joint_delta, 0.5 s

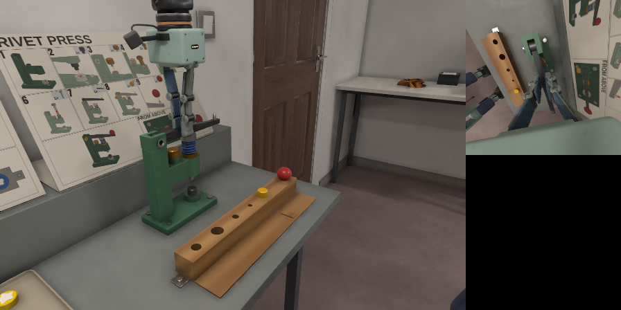R joints -35 59 -50 68 -137 -71 79, 642 101 197, 0 0 -100, 100 -6 0, 12. Torso joints 423. Base. Camera 222 540 375, 52 -77 -38, -83 -55 -1

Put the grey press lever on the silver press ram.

R500501500499500500500510 B500500500
